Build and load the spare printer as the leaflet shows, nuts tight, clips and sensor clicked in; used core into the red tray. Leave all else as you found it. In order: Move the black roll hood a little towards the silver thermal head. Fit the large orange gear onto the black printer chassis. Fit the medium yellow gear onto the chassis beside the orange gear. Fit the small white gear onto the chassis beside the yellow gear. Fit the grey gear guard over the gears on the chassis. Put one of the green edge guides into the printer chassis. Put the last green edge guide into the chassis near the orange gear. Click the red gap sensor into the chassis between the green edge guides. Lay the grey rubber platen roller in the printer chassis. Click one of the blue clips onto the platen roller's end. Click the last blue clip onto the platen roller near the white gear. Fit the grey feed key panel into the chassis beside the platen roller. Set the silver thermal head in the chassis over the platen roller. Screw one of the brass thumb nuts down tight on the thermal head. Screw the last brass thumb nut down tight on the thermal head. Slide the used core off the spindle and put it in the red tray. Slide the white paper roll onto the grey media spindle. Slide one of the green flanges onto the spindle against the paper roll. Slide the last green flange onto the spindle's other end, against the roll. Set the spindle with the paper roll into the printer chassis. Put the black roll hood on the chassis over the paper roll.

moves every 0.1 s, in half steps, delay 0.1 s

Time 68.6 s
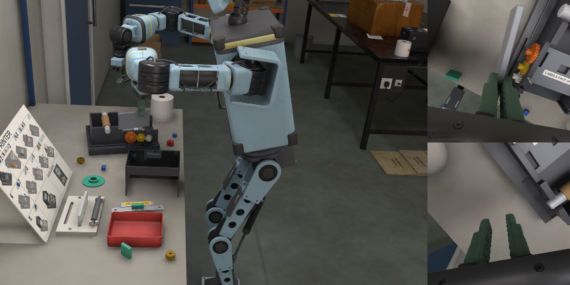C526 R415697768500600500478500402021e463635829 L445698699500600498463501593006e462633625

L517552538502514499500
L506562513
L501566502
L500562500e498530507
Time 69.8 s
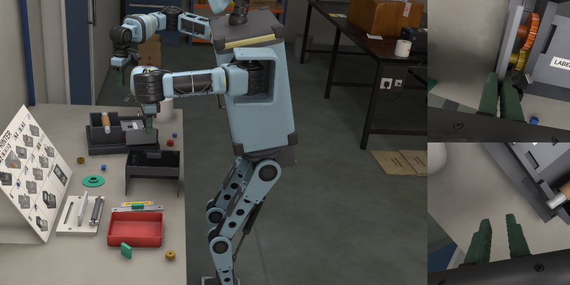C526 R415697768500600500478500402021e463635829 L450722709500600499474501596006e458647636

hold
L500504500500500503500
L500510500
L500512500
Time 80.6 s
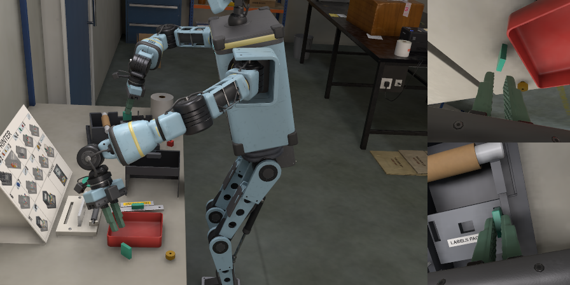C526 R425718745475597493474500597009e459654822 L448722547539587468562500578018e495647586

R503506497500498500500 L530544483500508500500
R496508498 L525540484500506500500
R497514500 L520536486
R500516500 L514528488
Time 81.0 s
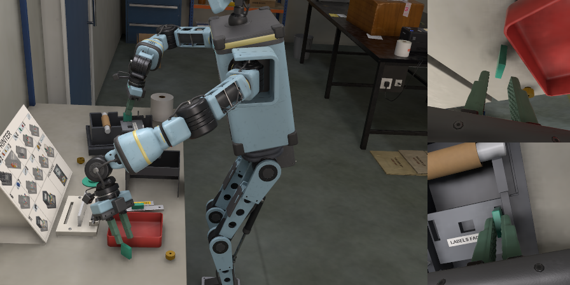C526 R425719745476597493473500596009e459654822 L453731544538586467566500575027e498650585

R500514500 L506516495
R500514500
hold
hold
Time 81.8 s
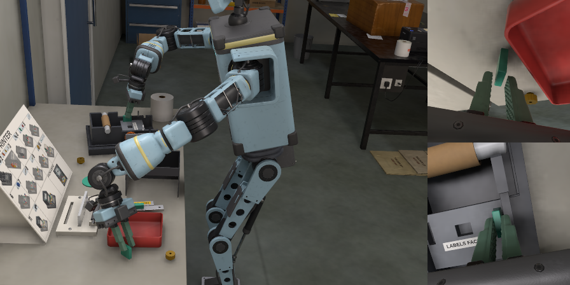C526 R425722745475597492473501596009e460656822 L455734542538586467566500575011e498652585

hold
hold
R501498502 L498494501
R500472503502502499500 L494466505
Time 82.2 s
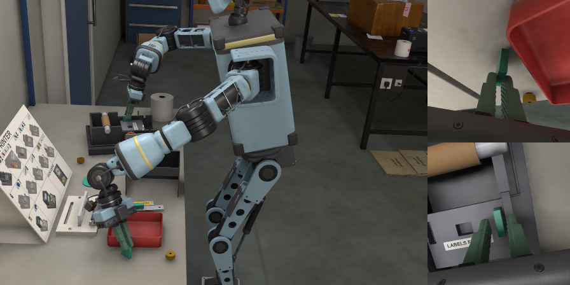C526 R425723744475597492473501596023e460656822 L455734543539586468565500576009e497652585

R497442505500504497500 L488432510
R487424524498514491500 L488404513503506500500
R476426549499526483500e507456523 L490392516506510500500e531450481
R465434570501538476500e508458522 L493388519508516501500e535450483
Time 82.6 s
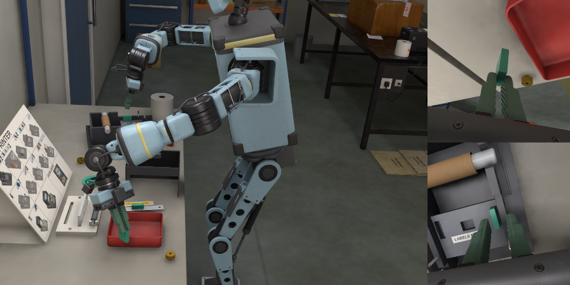C526 R423710748479598494481502598023e460651824 L452718545537587468567499574009e501646583

R458444580501544473500e508468519 L493394529510520502500
R460454576502542475500 L491412555513526502500
R467464563503536479500 L491434582514534501500
R480476535502520487500 L486458601515538503500
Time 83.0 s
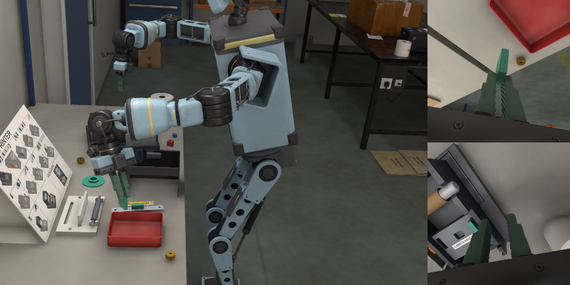C526 R415699765497600499512502599023e462644828 L451698554530590469579495561009e509637579

R495492512502506496500 L484480611514536504500
L485496615514536504500e498490501
L486502617514536504500
L485502618511536504500
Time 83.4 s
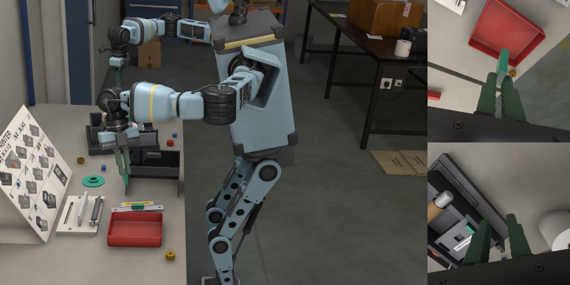C526 R413697767501600499517500598023e462643828 L448693578518594471593493536009e512635578

L485504618510538505500
L482504618510538505500
L484504616510538505500e463490516
L486502617507538505500e459484519
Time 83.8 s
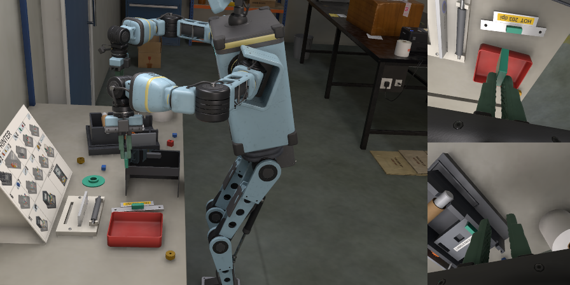C526 R413697767501600500517500598023e462642828 L444693604507596474600495508009e508634579

L486500617505536506500
L484500616504538507500
L485502615502538506500
L485500615502538506500e435486545
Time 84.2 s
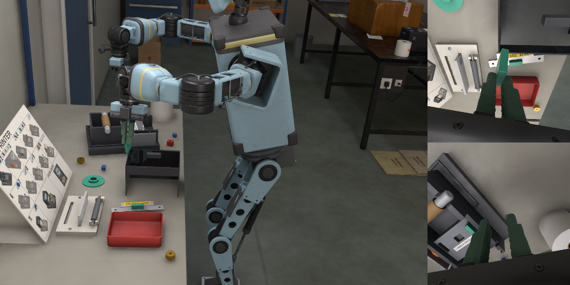C526 R413697767501600500517500599023e462642828 L441693629495597476598500479009e497632585

L485500615501538507500
L485500615501538507500
L485500615499538508500
L485500615497536508500e433490573
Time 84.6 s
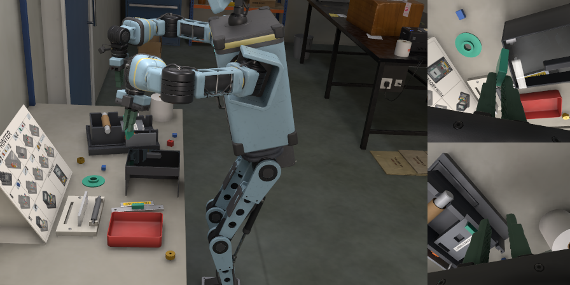C526 R413697767500600500517500599023e462642828 L438693654484596479588505453009e482630596

L485500615497536508500e435488581
L484498616497538508500e441490587
L485500615494538508500e446494591
L485498615492536509500e451494597
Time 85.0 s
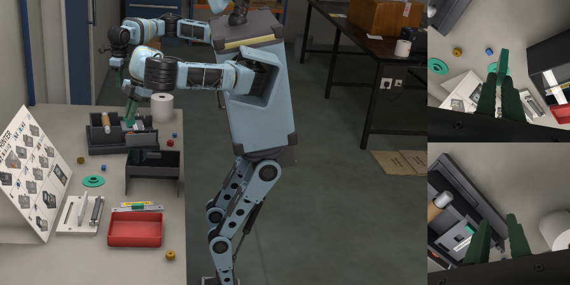C526 R413697768501600500517500599023e462643828 L434693679472594482571507430009e468628613

L485500615492536509500e458496602
L485504615491540511500e465498604
L486512610489542512500e473502601
L487536590486540512500
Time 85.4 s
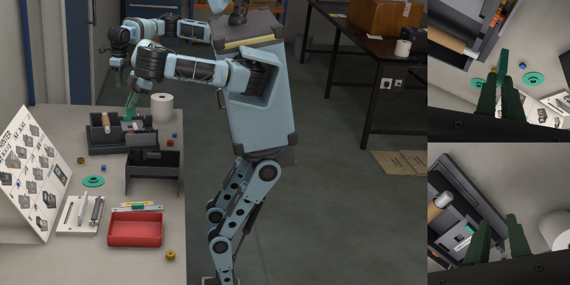C526 R413697767500600500517500599023e462643828 L431694704461591484547506412009e459626636

L491558563486538512500
R499502498 L495570531491524508500
R499500498 L498570510498510504500
L500566500
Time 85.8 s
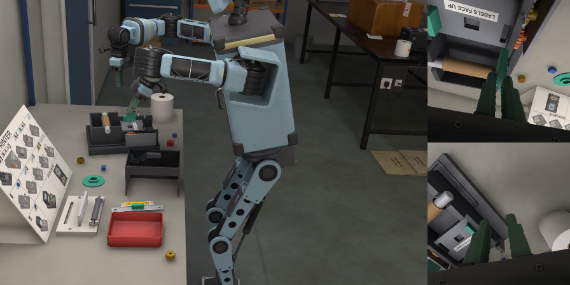C526 R413697767500600500517500599023e462643828 L429706716452586487527500404009e456632651

L502558499
L500534500
hold
hold
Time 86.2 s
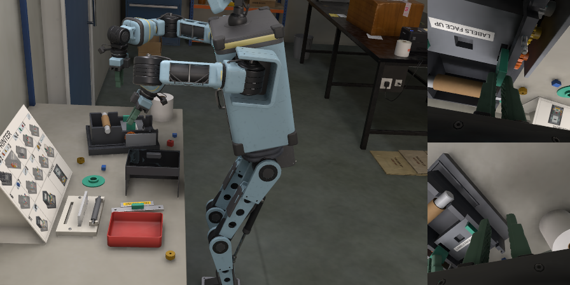C526 R413697767500600500517500599023e462643828 L429716716451586487526501404009e455639652

hold
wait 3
R498502501
hold
hold
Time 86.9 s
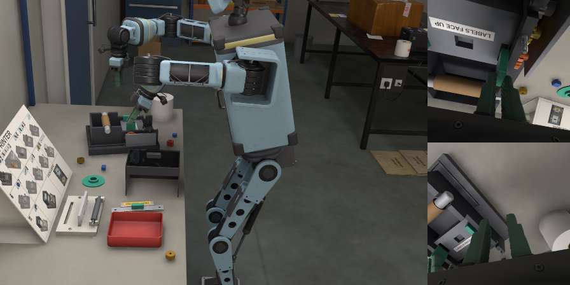C526 R413697768500600500517500599023e462643828 L429716716451586487526501404009e455639652

hold
L500506500
L500510500
L500512500
L500512500
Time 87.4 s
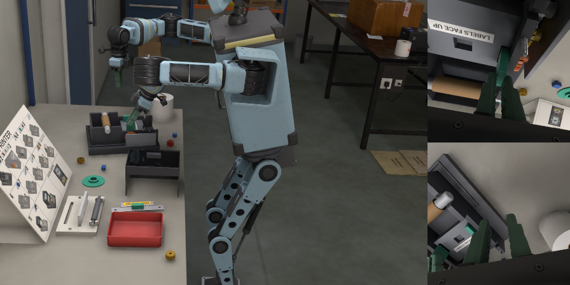C526 R413697768500600500517500599023e462643828 L429718716451586487526501404009e455640653

L501514502
L501514502
L500514500
L502514499
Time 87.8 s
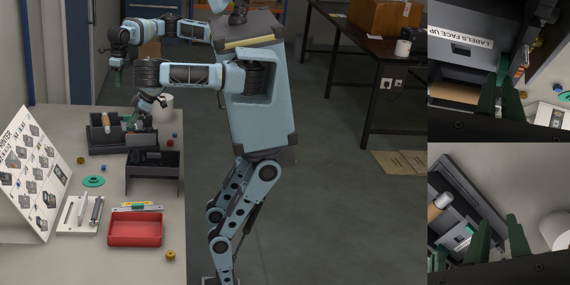C526 R413697768500600500517500599023e462643828 L429720716451586487526501404009e455642653

hold
L500506500500502497500
R499500498
hold
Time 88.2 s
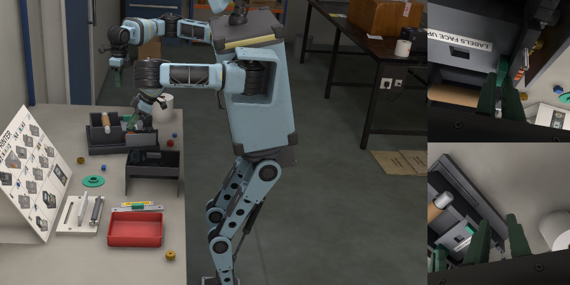C526 R413697768500600500517500599023e462643828 L429721716451587488526501403009e455642653

R500500500500500500511 L502506499500500500514
hold
hold
L500504497
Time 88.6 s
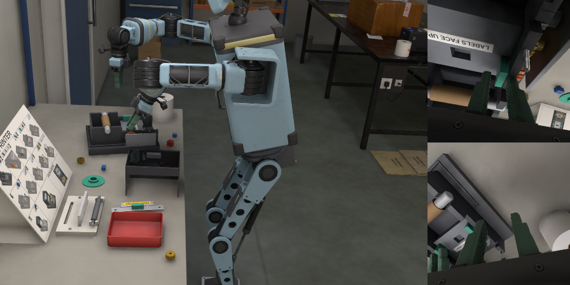C526 R413697768500600500517500598034e462643828 L429721717451586488526501403022e455643653

R502498496500496500500 L500498497
R518500484500474500500 L499472496
R538500473500448500500 L499442490502498499500e501458483
R551498467500430500500 L499440459506490498500e507454449
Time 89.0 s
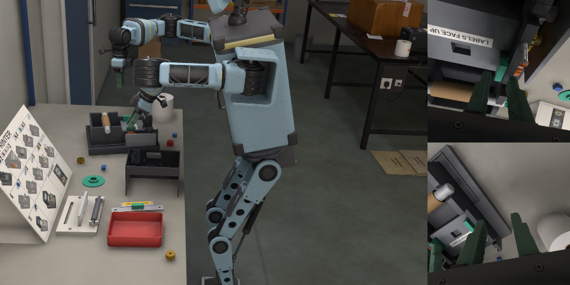C526 R416697765500600500504500600034e461643828 L429717716451587488526501403023e455641653

R555500463500422500500 L496456424510482494500
R556502458500420500500 L494478397515476493500
R556502458500420500500e494496490 L493496387516474491500
R557498459500420500500 L494502385516472491500
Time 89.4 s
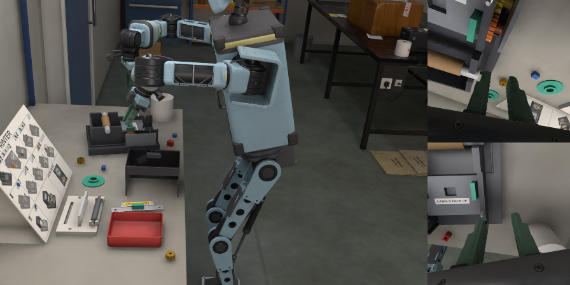C526 R428697757500600500448500586034e461643827 L429709699457589489539508408023e458634636

R558498461500420500500 L495500386513472491500
R558502461502420499500 L496502385513472491500
R556500460502422499500 L495502383513472491500e561500406
R556500460499422498500 L495502383513470491500e565498413
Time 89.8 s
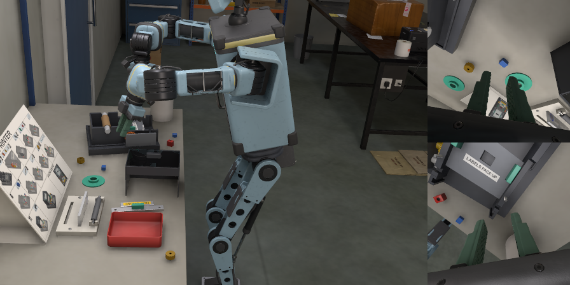C526 R440697749500600500409500541034e459643824 L427709674465593491558514420023e469635612

R557500459499420498500e486496475 L494502385513470491500e567502424
R558502461500420500500e486494468 L495500386511470491500
R556506460500420500500e486500465 L494500385511470491500
R556516460499420498500e483510462 L496504385509472489500
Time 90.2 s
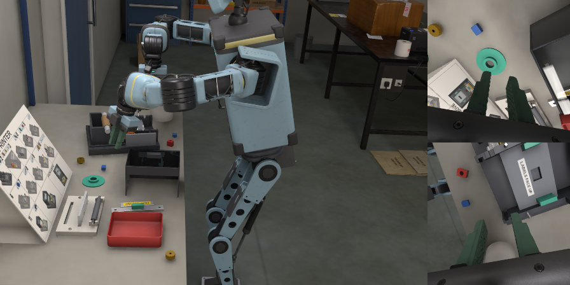C526 R453697740500600500402500482034e456642818 L426709648473596493576517437023e483635595

R556524460500420500500e483514459 L494502385509472489500
R554540462500420500500e485522455 L494500385508470491500
R551556464500422500500 L494496385508470491500
R543580471502434499500 L496502385508470491500
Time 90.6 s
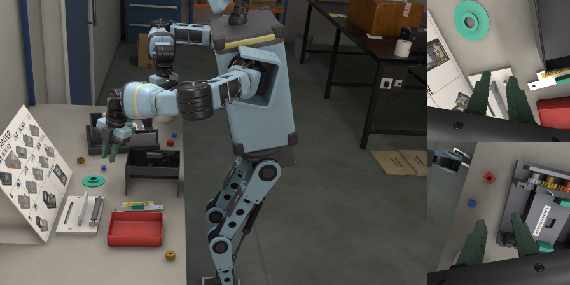C526 R465704731500600500429500429034e453645809 L425710623481598495589515456023e496637585

R533592477500448500500 L494502385508470491500
R520592486499464498500 L494504385507468489500
R510578494499476498500 L493506387504468489500e502502499
R506544498 L496520390504468489500e493504504
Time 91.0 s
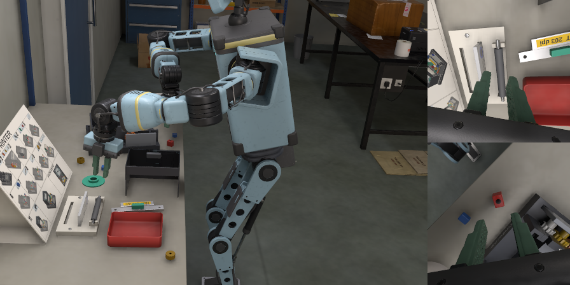C526 R471723727501600500459501409034e452656801 L424710598490600498597509479023e502639582

R502514499 L497536398504466489500e479514510
L498554420504470489500e469522516
R500500500500500500500 L497562450502476490500
L498542476
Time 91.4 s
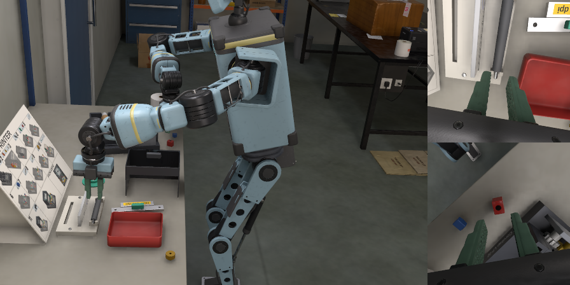C526 R472727727501600500461500408034e452659801 L424720578499600500600501502023e498641584

L499514493500496500500
hold
hold
R502524499500502500500
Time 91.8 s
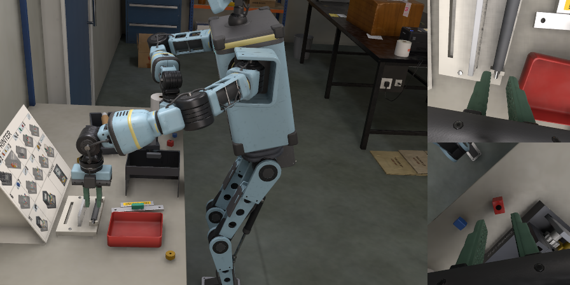C526 R472726727501600500461500408034e452659801 L424723576500600500600500505023e496644585

R505548496501504502500
R506554498501504502500
R504544499498504501500
R502538499
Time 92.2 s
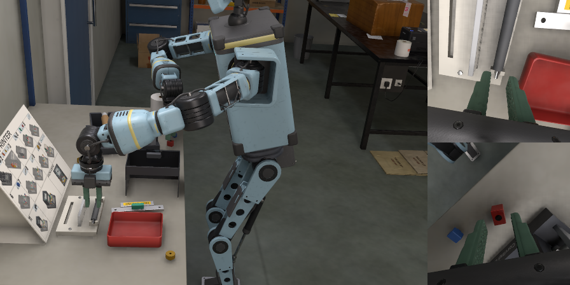C526 R472735726500600500459500409034e453664799 L423723576500600500600500505023e496644585

R500530500
R500516500
hold
hold
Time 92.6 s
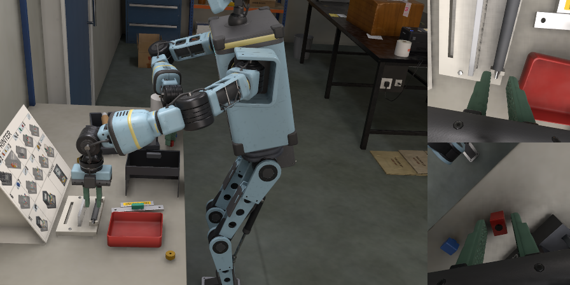C526 R473741726500600500458500409034e455668799 L423723576500600500600500505023e496644585

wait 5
R500498500500500500466
hold
R500500500
hold
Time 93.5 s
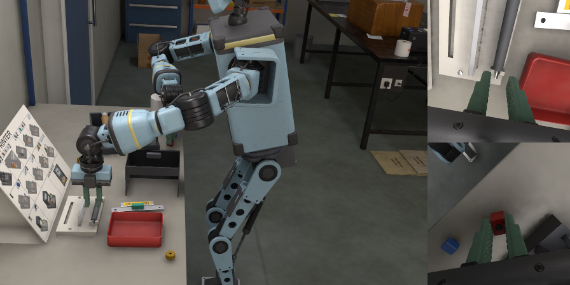C526 R473740726500600500458500409017e455668799 L423723576500600500600500505023e496644585

hold
hold
R500482500
R500450500e489466499
R497418500500502500500
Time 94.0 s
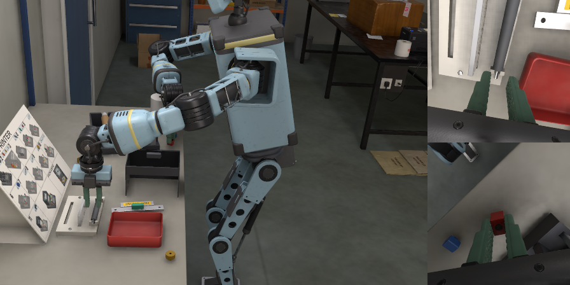C526 R473737726500600500458500409017e454667799 L423723576500600500600500505023e496644585

R492398499500506500500
R479394503502512499500
R463398506502522499500
R438418508500536500500
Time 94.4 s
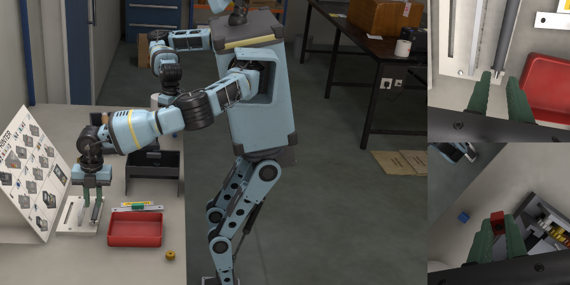C526 R469716726500600500452500412017e451655801 L423723576500600500600500505023e496644585

R413444509500550500500
R397470512500560500500
R390488512500566500500e503488513
R391504514500564500500e502496506
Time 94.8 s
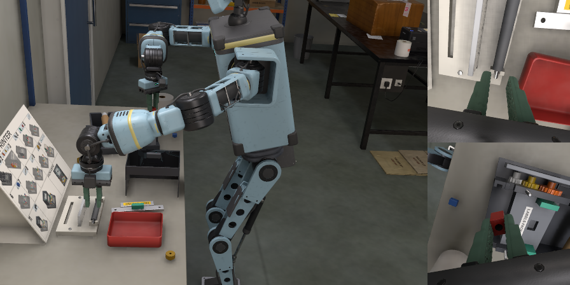C526 R450705729500600500422500437017e452648805 L423723576500600500600500505023e496644585

R400518512498558501500e502506499
R426538508498544501500
R457556505501526502500
R483564501501512502500
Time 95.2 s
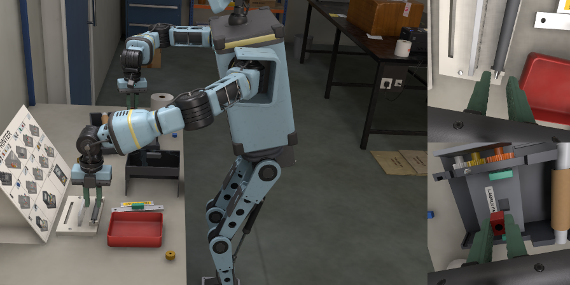C526 R431711731501600500404501471017e452649805 L423723576500600500600500505023e496644585

R496562501
R500546500
R502522499
hold
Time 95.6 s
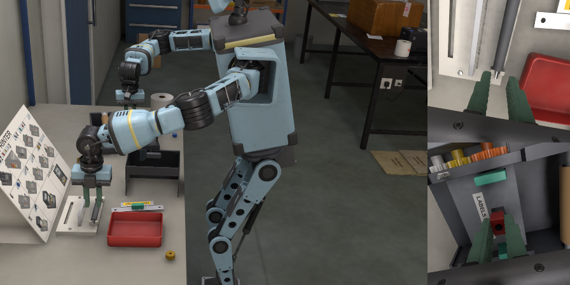C526 R430722731500600500403500474017e453656804 L423723576500600500600500505023e496644585

hold
R500506500 L499516514500498500517
R498510501 L496532527
R500512500 L496540532
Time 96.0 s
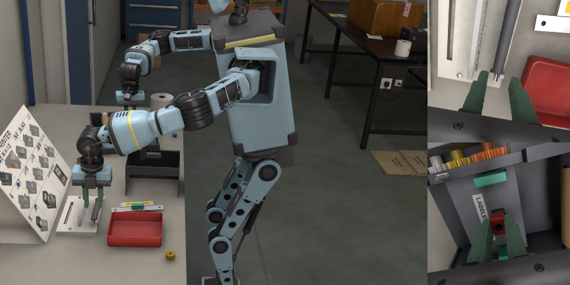C526 R430723731500600500403500474017e453656804 L423725578500600500600500506036e495644585

R500510497498500501500 L496540529
R500510497 L498536520
R500512500 L501530507
R498512501 L500528500
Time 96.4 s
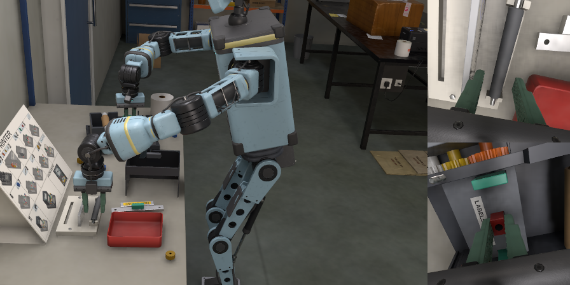C526 R430726731500600499403500474017e453658804 L423734583500600500600500506040e493648587

R498512501 L500524500
R500508500 L498514501
L500504500
hold
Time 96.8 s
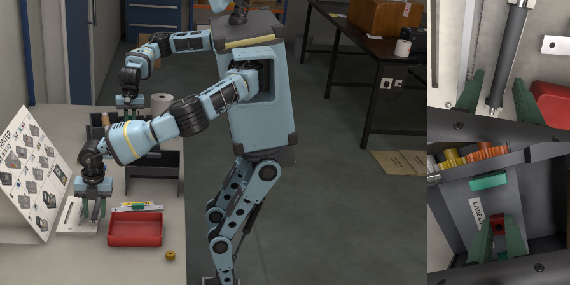C526 R430727731500600500403499474017e453658804 L423737583500600500600500506040e492650588

hold
R501512502
R501518502
R501524502
R500528500
R500528500
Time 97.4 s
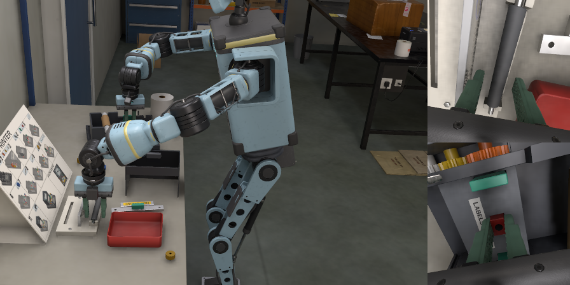C526 R430727731499600500403499474017e453659803 L423737583500600500600500506040e492650588

hold
hold
hold
R500516500
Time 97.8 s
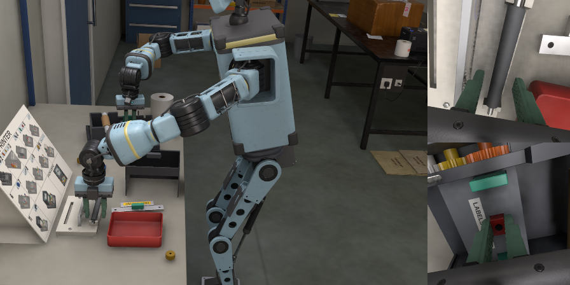C526 R430727731499600500403499474017e453659803 L423738583500600500600500506040e492650588

R501506502e498496504
R500500500
R500496500
hold
